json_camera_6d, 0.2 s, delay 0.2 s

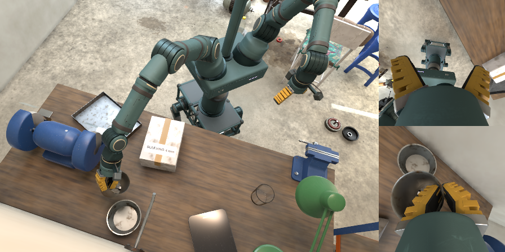R -304 221 917, -26 89 38, -75 6 -66, 1. L 402 -120 1005, -9 47 88, -88 38 -29, 87. Camera 1124, 9 -46 -88
{"right": {"position": [-0.304, 0.221, 0.917], "rotation": [0.606, 0.452, -0.654, -0.752, 0.060, -0.656], "gripper": 0.001}, "left": {"position": [0.402, -0.120, 1.005], "rotation": [0.468, 0.800, -0.376, -0.879, 0.379, -0.288], "gripper": 0.087}}

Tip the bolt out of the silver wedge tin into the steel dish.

{"right": {"position": [-0.314, 0.249, 0.902], "rotation": [0.728, 0.551, -0.408, -0.552, 0.119, -0.826], "gripper": 0.000}, "left": {"position": [0.402, -0.120, 1.005], "rotation": [0.468, 0.800, -0.375, -0.879, 0.379, -0.288], "gripper": 0.087}}
